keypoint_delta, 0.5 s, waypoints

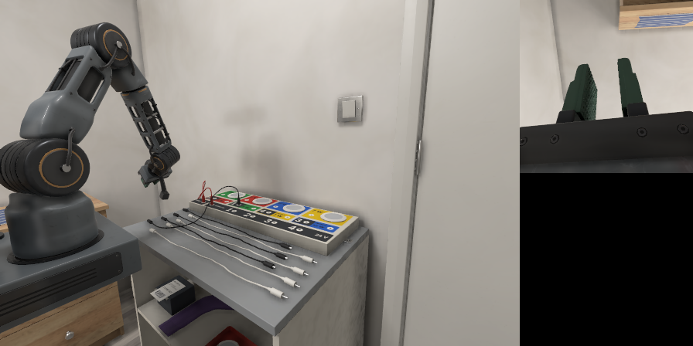R -432 185 906, -61 52 59, -63 12 -76, 26. Base. Camera 1140, -1 18 98, 100 3 0

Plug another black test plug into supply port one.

R486629495508500505500490511 B500500500
